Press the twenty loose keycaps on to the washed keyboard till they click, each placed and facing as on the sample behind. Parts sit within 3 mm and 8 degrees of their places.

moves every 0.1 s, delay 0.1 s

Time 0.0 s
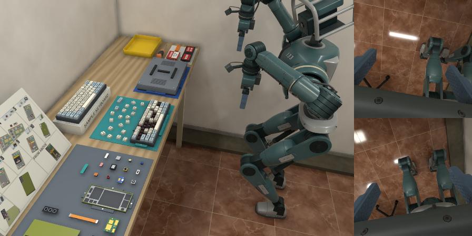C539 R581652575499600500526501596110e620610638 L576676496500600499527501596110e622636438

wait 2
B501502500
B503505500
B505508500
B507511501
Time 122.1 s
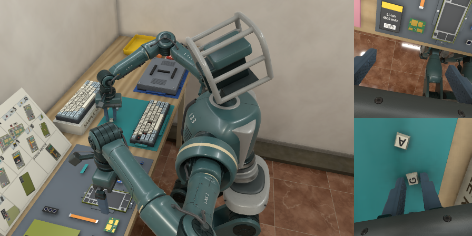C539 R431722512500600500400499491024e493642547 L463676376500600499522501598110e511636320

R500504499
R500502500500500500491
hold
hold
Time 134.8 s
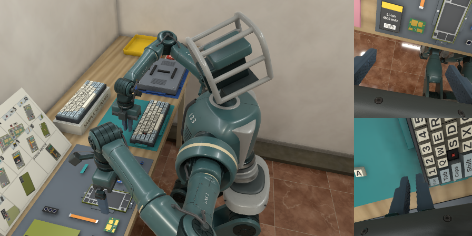C539 R450713488500600500594500467020e493642547 L463676376500600499522501598110e511636320

R456511523500508501500
R469512516500506501500
R482511508
R493507503
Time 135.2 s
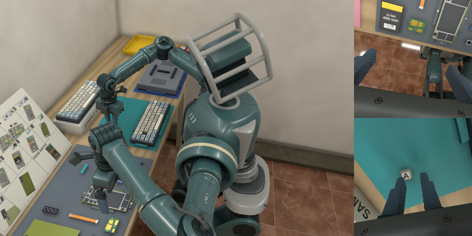C539 R434717497500600499590500457024e490647545 L463676376500600499522501598110e511636320

hold
R500500500
hold
R500501500
R500508500
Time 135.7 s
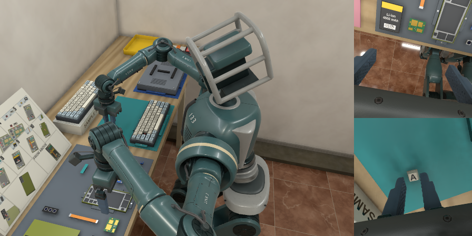C539 R433718497499600499590501457024e489648545 L463676376500600499522501598110e511636320

R500515500e497503497
R500515499e497504497
R500509500
R500504500500501500500
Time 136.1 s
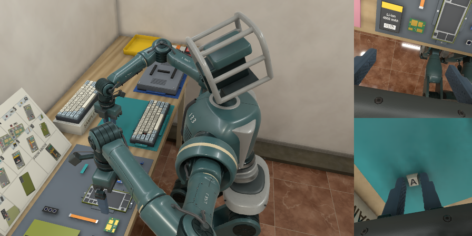C539 R433723497499600500590501457024e489649545 L463676376500600499522501598110e511636320

R500501500500501500491
hold
hold
hold
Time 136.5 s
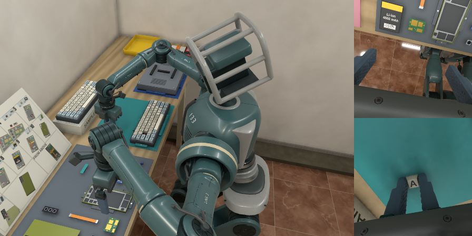C539 R433723497499600500590501456018e489650545 L463676376500600499522501598110e511636320

R500499500
R501493500500498500496
R504485499500495500500
R512479497500485500500
R522478494500472500500
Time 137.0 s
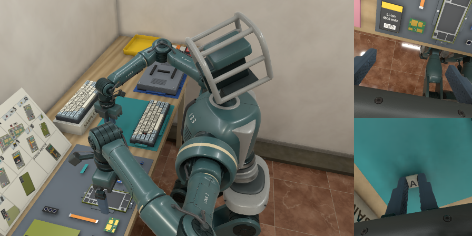C539 R434719497499600500592501461018e490647546 L463676376500600499522501598110e511636320

R531482491500460500500
R538489490500452500500e511493512
R541495489500448499500e510495511
R541499488500447499500
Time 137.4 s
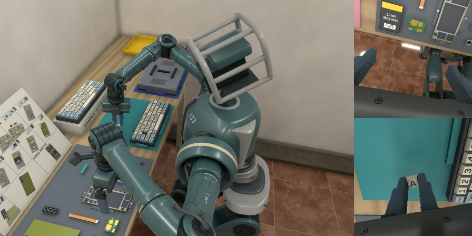C539 R448713493499600500598502520018e495644551 L463676376500600499522501598110e511635320

R541500488500448500500
R540501489500448500500
R538501490500451499500e504500504
R533502491500457499500
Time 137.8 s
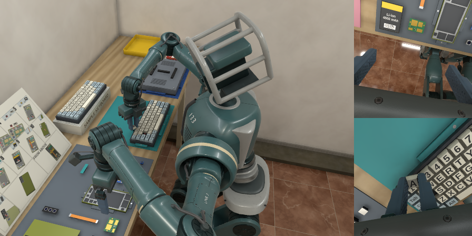C539 R464713487499600500557501582018e498645554 L463676376500600499522501598110e511636320

R523503493500471500500
R513504496500484500500
R505503499500493499500
R501501500
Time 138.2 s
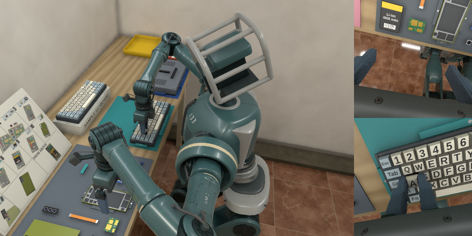C539 R473714485499600500523501597018e498645554 L463676376500600499522501598110e511636320

R500500500
hold
hold
R500503500
R500505500
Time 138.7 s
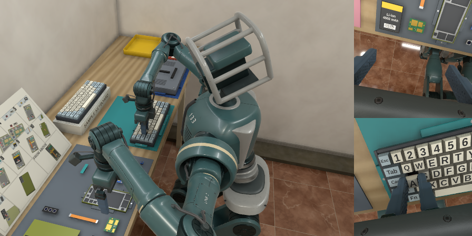C539 R473714485500600499523501597018e498646554 L463676376500600499522501598110e511636320

R500504500
R499502500500500501510
R499501500500500501505
R500500500
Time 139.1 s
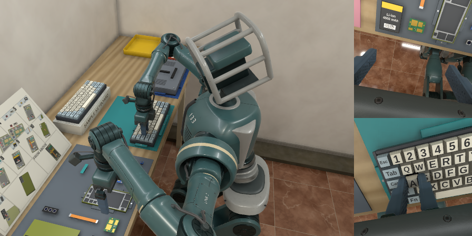C539 R473716484499600499523501597025e497646554 L463676376500600499522501598110e511636320

hold
hold
R500498500
R500496500500500500477
hold
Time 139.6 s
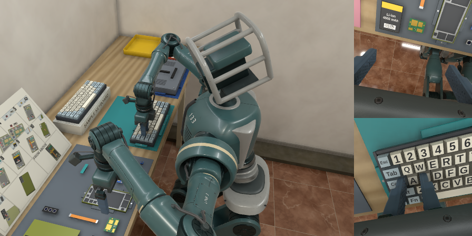C539 R473715485499600499523501597018e498646554 L463676376500600499522501598110e511636320

hold
hold
hold
R500503500
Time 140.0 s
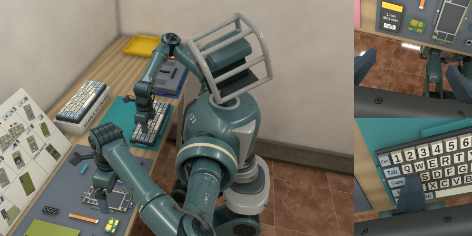C539 R473715485499600500523501597000e498646554 L463676376500600499522501598110e511636320

R500507500
R500510500
R500511500
R500512500
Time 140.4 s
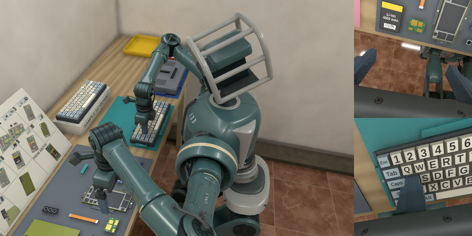C539 R473716485498600500523501597000e497646554 L463676375500600499522501598110e511636320

hold
hold
R500503500
R500494500500500499540
R500487500500500499540
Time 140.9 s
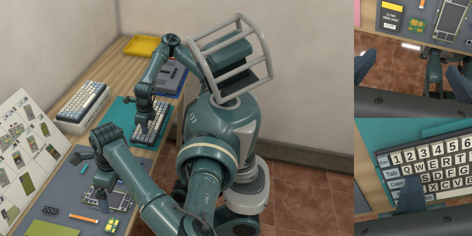C539 R473716485499600500523500597000e497646554 L463676376500600499522501598110e511636320

R501480500500500500540
R504472500500500500540e507483501
R507463499500500500540
R514456497500500500540
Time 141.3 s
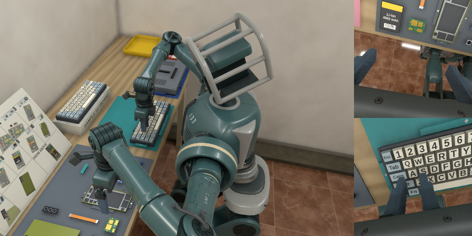C539 R474706484499600500523501597030e500640555 L463676376500600499522501598110e511635320

R521455496500500500540
R523460496500500500540
R521468496500500500540e511481499
R514480497500500500540
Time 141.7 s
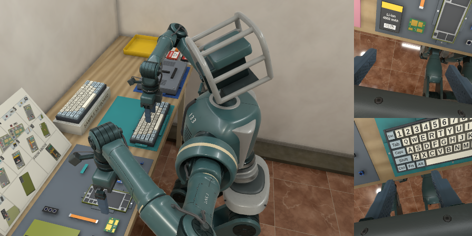C539 R482688483499600499523501597066e505632555 L463676376500600499522501598110e511635320

R508489498500500500540
hold
hold
hold
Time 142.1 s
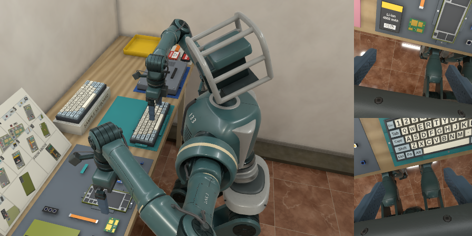C539 R485684482499600499523501597102e506630554 L463676376500600499522501598110e511635320

hold
hold
hold
hold
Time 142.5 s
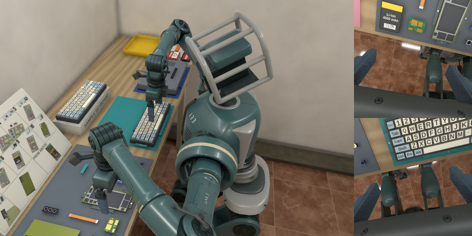C539 R485684482499600499523501597110e506630554 L463676376500600499522501598110e511635320

hold
hold
hold
hold
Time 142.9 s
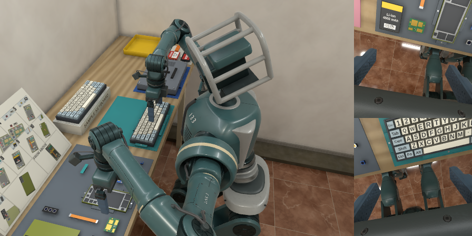C539 R485684482499600499523501597110e506630554 L463676376500600499522501598110e511636320

hold
hold
hold
hold
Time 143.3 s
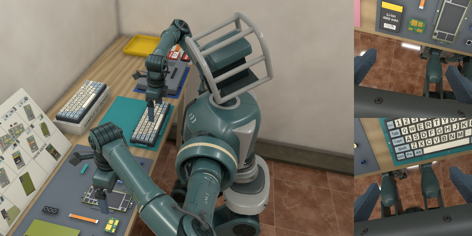C539 R485684482499600499523501597110e506630554 L463676376500600499522501598110e511636320

done
